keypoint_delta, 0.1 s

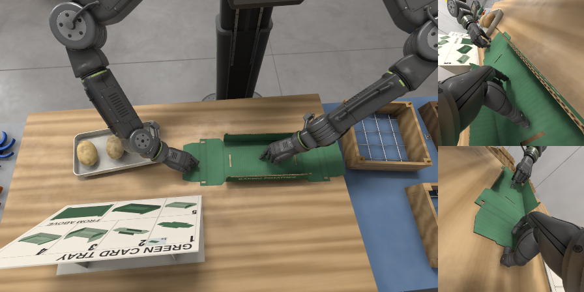R -96 744 233, 13 99 -3, 97 -13 -21, 17, tips 13 18 91, 14 59 91, 5 36 62, -8 34 56, -18 33 50. L 208 732 259, 7 99 -10, 100 -6 8, 62, tips 13 11 103, 12 -91 103, 5 -36 63, -8 -34 56, -18 -33 50. Base. Camera 745, 2 93 37, 100 -2 0

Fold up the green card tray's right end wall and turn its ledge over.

R498497500513500498504499500t502502501i499500500m500501500r500500500l501500500 L498509499503497501512501502t500500500i502501500m500500500r500500500l500500500 B500500500
